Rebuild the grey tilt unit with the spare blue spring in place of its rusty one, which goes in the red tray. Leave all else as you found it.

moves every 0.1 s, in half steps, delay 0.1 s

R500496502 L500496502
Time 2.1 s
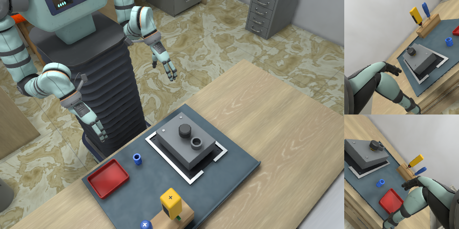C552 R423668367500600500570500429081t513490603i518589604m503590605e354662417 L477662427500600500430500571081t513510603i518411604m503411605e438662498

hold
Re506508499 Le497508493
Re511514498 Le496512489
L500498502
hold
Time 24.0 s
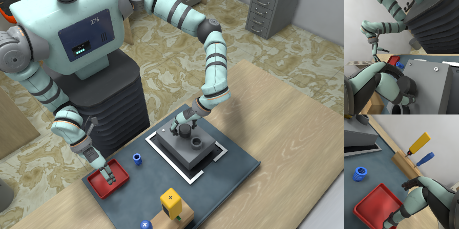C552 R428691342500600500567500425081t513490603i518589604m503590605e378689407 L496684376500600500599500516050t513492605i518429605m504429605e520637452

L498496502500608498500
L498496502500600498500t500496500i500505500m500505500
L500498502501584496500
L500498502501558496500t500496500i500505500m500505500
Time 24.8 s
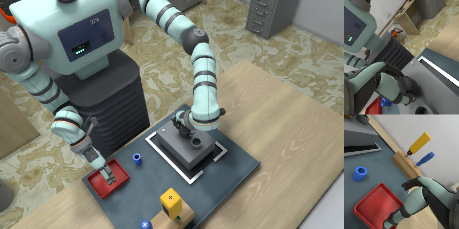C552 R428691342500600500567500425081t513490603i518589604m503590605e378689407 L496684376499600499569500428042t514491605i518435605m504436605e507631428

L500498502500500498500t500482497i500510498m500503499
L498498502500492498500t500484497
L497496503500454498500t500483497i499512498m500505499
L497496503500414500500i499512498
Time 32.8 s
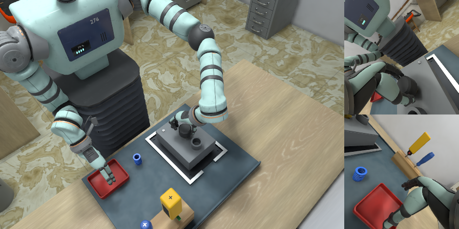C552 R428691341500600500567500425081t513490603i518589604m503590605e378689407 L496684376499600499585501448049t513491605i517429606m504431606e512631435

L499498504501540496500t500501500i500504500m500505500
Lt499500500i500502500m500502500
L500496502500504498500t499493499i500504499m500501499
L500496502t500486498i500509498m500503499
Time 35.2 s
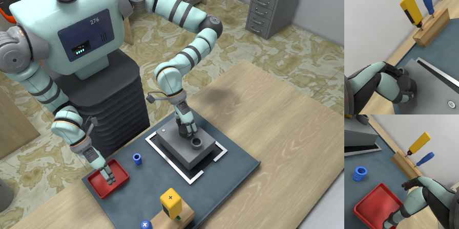C552 R428691341500600500567500425081t513490603i518589604m503590605e378689407 L496684376498600500429499571037t515486604i518435606m503436605e522638457

L497496503501436496500t499501500i500499500m500499500
L497496503500506498500t499501500i500499500
L499498504502574498500t500502500i500499500m500498500e525500555
L499498506500602498500t500503500i500499500m500498500
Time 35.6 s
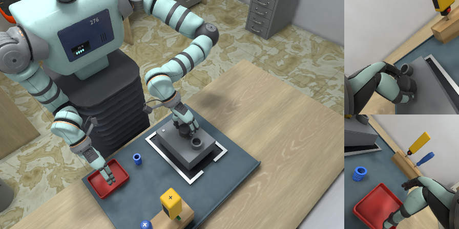C552 R428691341500600500567500425081t513490603i518589604m503590605e378689407 L496683376499600501417499556041t514487604i518433606m503434605e518640449

L499496504500608500500t500505500i500496500m500495500
L498498500500610500500t499504500m501495500
L498498500500610500500
L500496502500610502500t499501500m501499500
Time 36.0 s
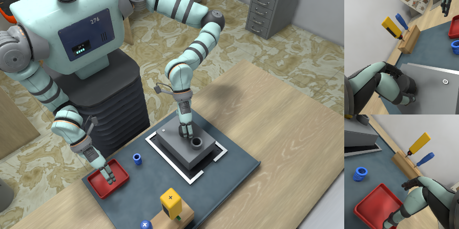C552 R428691342500600500567500425081t513490603i518589604m503590605e378689407 L496684376501600502485498599050t514491605i518429606m503429605e525636464

L500496500500608502500i500501500m500501500
L502496498498606502500t499500500
L500496500500608502500
L498496500500610500500
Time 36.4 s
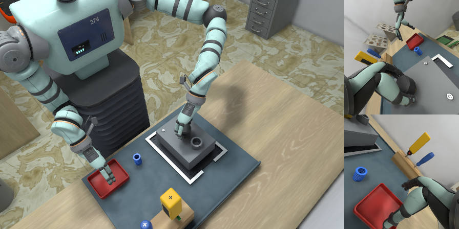C552 R428691342500600500567500425081t513490603i518589604m503590605e378689407 L496684376501600501563499578050t513492605i518429606m504429605e526632465

L496496499500610500500
L496496501500608500500
L498496502500608500500
L498498502500610498500
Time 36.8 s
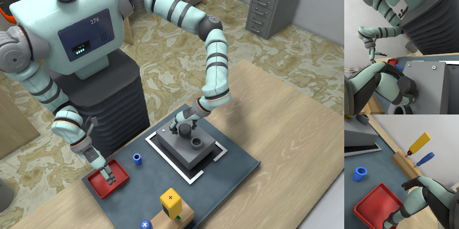C552 R428691342500600500567500425081t513490603i518589604m503590605e378689407 L496683376500600499600500506050t513492605i518430606m504429605e521633449

L498498502501608496500t500497500i500502500m500503500
L500496502501592496500t500495500i500504500m500505500
L500496502501572496500m500505500
L500496502501542496500t499500500i500505500m500505500
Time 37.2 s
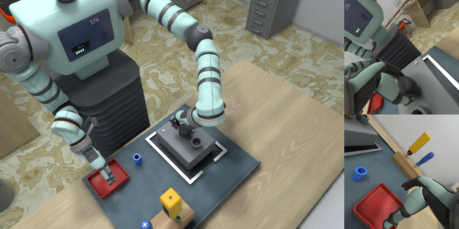C552 R428691341500600500567500425081t513490603i518589604m503590605e378689407 L496683376499600499578500437045t513490605i518432606m504432605e510630432

Lt499501500i500506500m500505500
Lt499496500i500502500m500501500
Lt500489499i500505499m500501499
Lt500482498i499508498m500502499
Lt500483497i499509498m500503499
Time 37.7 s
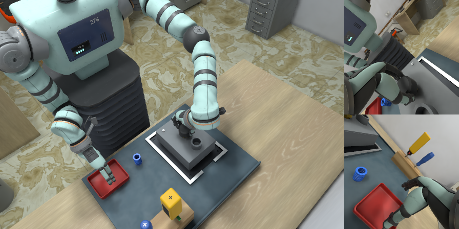C552 R428691342500600500567500425081t513490603i518589604m503590605e378689407 L496683376500600499570500428040t513489605i518436606m504436605e507629428

L498498502500476500500t500482497i499511498m500505499
L497496503500432500500i500512498m500506499
L497496503500402500500
L498498502500392500500m500505499
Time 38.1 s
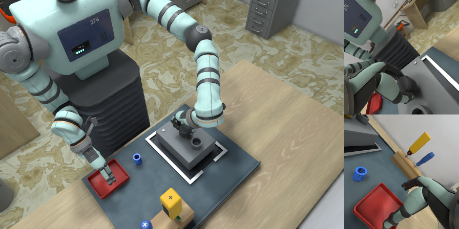C552 R428691341500600500567500425081t513490603i518589604m503590605e378689407 L496683376500600500585499447038t513487605i518437605m504437605e511630433

L498496502500390500500t502482497i499511498e548516588
L500498502500392500500
L500498502498392500500
L499498504498392500500
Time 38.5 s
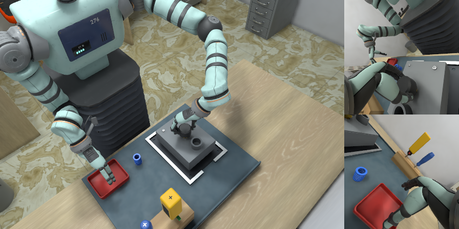C552 R428691342500600500567500425081t513490603i518589604m503590605e378689407 L496683376501600501596499527037t512487605i518437605m503437605e521633451

L499498504498390502500
L499498504500392500500
L499498504500392500500
L497498503500392500500t503484497
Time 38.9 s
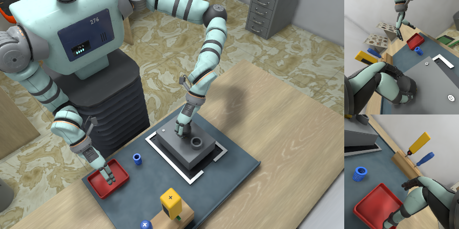C552 R428691342500600500567500425081t513490603i518589604m503590605e378689407 L496683376501600501545498589037t512486605i518436605m503436605e527630465

L499498504498392500500
L499498504498390500500
L497498503500390498500
L497498503500390498500
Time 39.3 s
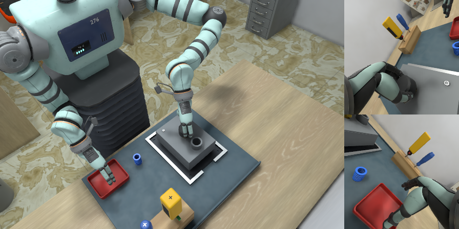C552 R428691341500600500567500425081t513490603i518589604m503590605e378689407 L496683376499600501464499593037t513485605i518435606m503436605e525633462

L497498503500400498500t501493499i499507499m500504499
L497496503501418496500t499500500i500501500m500500501
L497496503501468496500t499501500i500499500m500499500
L497498503502542498500t499502500i500499500m500498500
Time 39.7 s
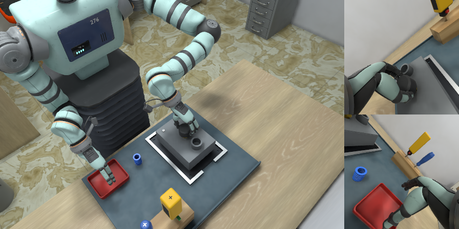C552 R428691341500600500567500425081t513490603i518589604m503590605e378689407 L496683376499600500410499544039t514486605i519434606m503435605e519636448

L499498504502592500500t500502500i500498500m500498499
L501498504500608500500t500503500i500498500m500498500e534488579
L500498502498610500500t500505500i500496500m500496500
L498496500500610500500t499504500i499496500m501496500
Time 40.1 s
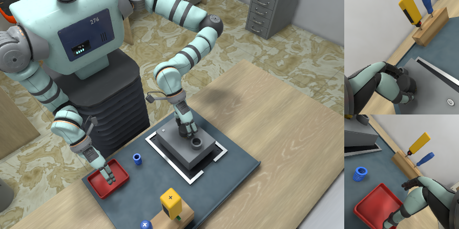C552 R428691342500600500567500425081t513490603i518589604m503590605e378689407 L496683376500600501446499584044t513488605i519431606m503432605e523636459

L498496502500610500500
L500496500500610502500i499501500m501500500
L502496498500608502500m500501500
L502496498498606502500
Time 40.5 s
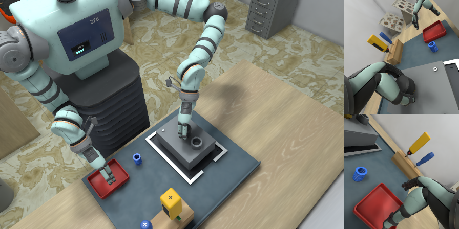C552 R428691342500600500567500425081t513490603i518589604m503590605e378689407 L496684376501600502527498596051t513492605i518427606m504428605e527629466

L498496500498608502500
L498496502500610500500
L496496499500610500500
L496496499500610500500
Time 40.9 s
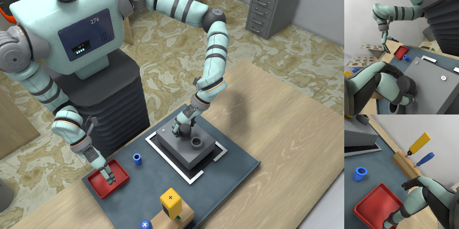C552 R428691342500600500567500425081t513490603i518589604m503590605e378689407 L496683376501600500589499546050t513492605i517429606m504429605e524632456

L498496502500610498500
L498496502500608498500
L498496502500600498500t500496500i500504500m500505500
L500498502501584496500i500509500
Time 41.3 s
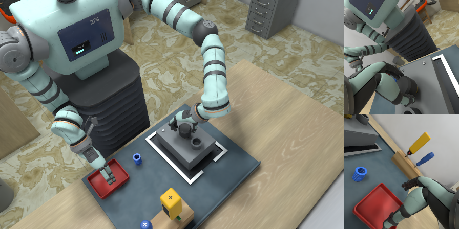C552 R428691342500600500567500425081t513490603i518589604m503590605e378689407 L496683376499600499594501465050t513492605i517429606m504429605e514630437

L500498502501556496500t500496500i500504500m500505500
L499496504501526496500t500501500i500505500m500505500
Lt500498500m500501500
Lt500491499i500507499m500502499
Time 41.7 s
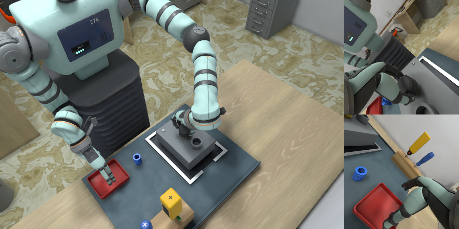C552 R428691341500600500567500425081t513490603i518589604m503590605e378689407 L496683376499600499570500428042t513490605i517435606m504435605e507628428

Lt501484498i500510498m500503499
L500498502t501483498i500510498
L500498502500492500500t502482497i500513497m500505499
L499496504500454500500m500505499
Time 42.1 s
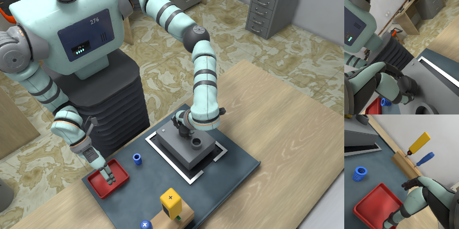C552 R428691341500600500567500425081t513490603i518589604m503590605e378689407 L496683376500600499570500429038t512487605i518437606m504437605e507628428

L499496504500414498500
L499496504500396500500
L499496504500392500500e553514585
L499496504500390500500
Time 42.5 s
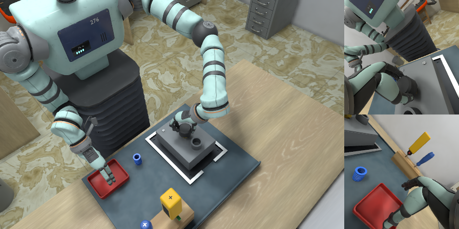C552 R428691341500600500567500425081t513490603i518589604m503590605e378689407 L496683376501600500599499485037t511488605i518438605m503438605e515631439

L499496504498392500500
L499496504498392500500t506482497
L501496504498392502500
L501496504498394502500
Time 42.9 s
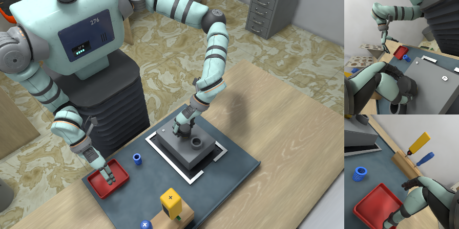C552 R428691341500600500567500425081t513490603i518589604m503590605e378689407 L496683376502600501578498563037t511487604i518437605m503437605e524632457

L499496506500396500500
L497496505500396500500
L495496505500392500500t504485497i499515497m500506499
L495494505498392500500
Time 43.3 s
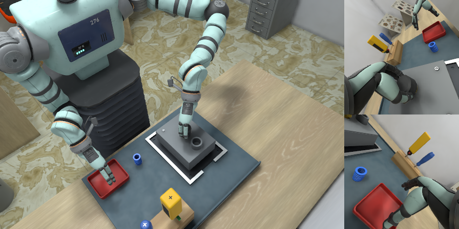C552 R428691341500600500567500425081t513490603i518589604m503590605e378689407 L496683376500600502509498600037t512485604i518436605m503436605e528627465

L495494503496396499500
L495494503498432500500
L495494503498476498500
hold
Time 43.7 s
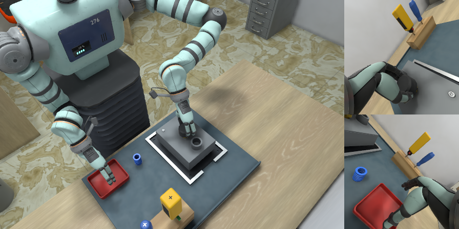C552 R428691341500600500567500425081t513490603i518589604m503590605e378690407 L496683376500600500450500587037t513485604i518436606m503437605e525631460

hold
hold
L496494501
hold
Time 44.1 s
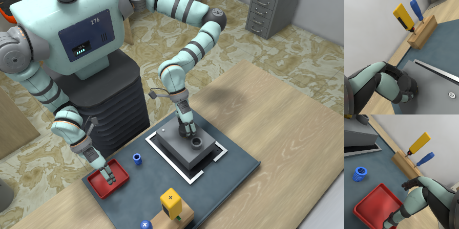C552 R428691342500600500567500425081t513490603i518589604m503590605e378689407 L496683376500600500450500587037t513485604i518436606m503437605e525631459

hold
hold
L495492503
L495490503
L496488501
